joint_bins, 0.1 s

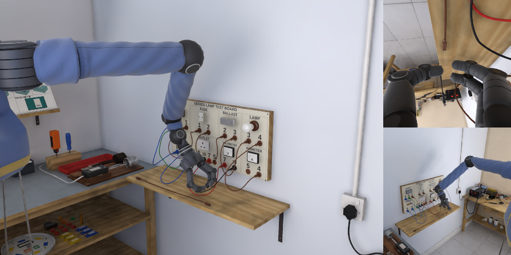R joints 94 41 -135 85 -75 -13 168, 735 -599 903, -11 -54 -84, 86 -48 20, 15, tips 0 -19 158, 15 19 159, -15 18 160. Torso joints 885. Base. Camera -831 -1059 1577, 92 31 -24, 32 -95 -1

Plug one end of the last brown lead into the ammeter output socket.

119 128 135 121 128 123 124 26 128 128 128 128 128 128 128 128 128 132 128 128 128
